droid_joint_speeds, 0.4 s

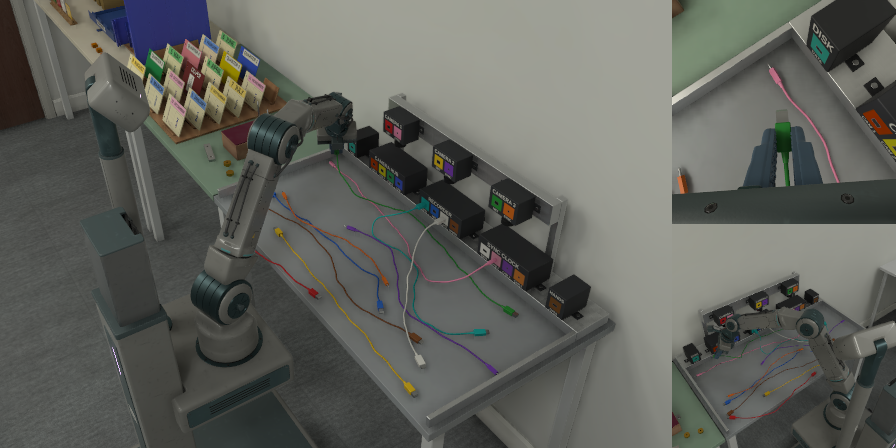R joints -16 28 17 85 10 43 -37, 600 347 128, 25 42 -87, 87 -49 1, 13. Torso joints 331. Base. Camera -366 -1210 1279, 41 67 -62, 84 -54 -2

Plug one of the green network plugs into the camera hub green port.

[-0.19, -0.16, -0.33, 0.17, -0.16, -0.14, 0.70, 1.00, 0.000, 0.000, 0.000, 0.000]
